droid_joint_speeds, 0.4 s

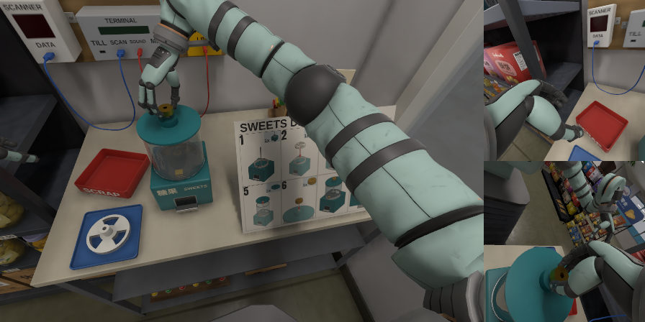R joints 95 24 -47 47 152 -125 -29, 547 -10 293, 0 0 -100, -51 86 0, 23, tips 13 21 104, 18 57 105, 3 57 105. L joints 48 62 -17 132 88 -126 154, 497 241 287, 40 -41 -82, -70 -71 0, 46, tips 13 -10 105, 18 -68 105, 3 -69 105. Torso joints 246. Base. Head -19 42. Camera 136 -26 569, 61 -24 -75, -32 -95 4

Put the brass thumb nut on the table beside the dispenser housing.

[0.07, 0.04, 0.00, 0.03, 0.08, -0.03, 0.12, 0.90, 0.000, 0.000, 0.000, 0.000, 0.000, 0.000, 0.000, 0.000, 0.000, 0.00, 0.00, 0.00, 0.01, 0.01, -0.01, 0.01, 0.42, 0.000, 0.000, 0.000, 0.000, 0.000, 0.000, 0.000, 0.000, 0.000, 0.000, 0.000, 0.000, 0.000, 0.00, 0.00]
